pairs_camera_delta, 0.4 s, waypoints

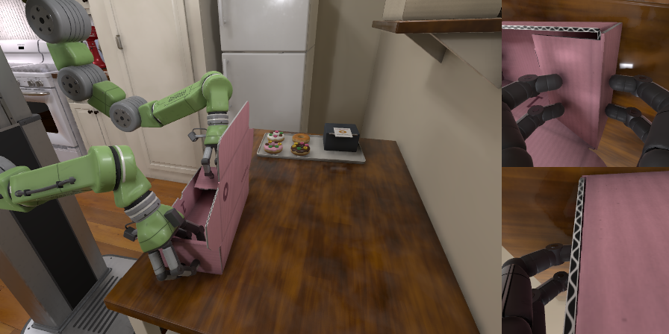R -115 206 519, 51 81 29, 22 -45 87, 6, tips 18 -6 125, 18 16 126, -18 16 127, -18 -5 127. L -84 31 731, 5 99 10, 22 -10 97, 46, tips 19 31 131, 18 -31 130, -18 -31 131, -18 31 131. Base. Camera 444, -3 -87 -49

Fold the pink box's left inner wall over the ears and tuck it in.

R: position x=-4 y=+15 z=+11 rotation rx=-1.0 ry=+0.7 rz=+0.0 grip=-6 thumb thumb_x=+0 thumb_y=+8 thumb_z=-6 index index_x=+0 index_y=-15 index_z=-8 middle middle_x=+0 middle_y=-20 middle_z=-13 ring ring_x=+0 ring_y=+22 ring_z=-17 | L: position x=+5 y=+6 z=+4 rotation rx=+4.2 ry=+1.3 rz=-4.4 grip=+1 index index_x=+0 index_y=-1 index_z=+1 middle middle_x=+0 middle_y=+0 middle_z=+0 ring ring_x=+0 ring_y=+0 ring_z=+0
